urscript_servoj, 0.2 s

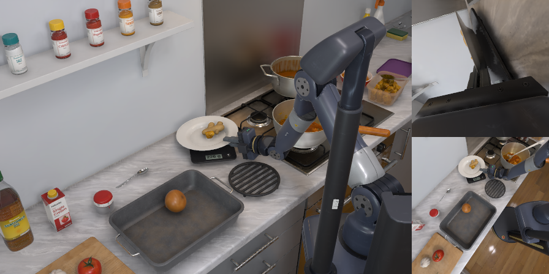R joints -37 54 99 153 51 -78, 499 424 53, 52 82 -26, -14 -22 -97, 3. Torso joints 534. Camera -913 396 1097, 81 6 -59, 6 -100 -3
servoj([-0.6399, 0.9496, 1.7266, 2.6753, 0.8822, -1.3562])
rq_move(247)
set_torso([0.534])

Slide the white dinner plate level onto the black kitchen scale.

servoj([-0.6418, 0.9446, 1.7266, 2.6737, 0.8659, -1.3569])
rq_move(172)
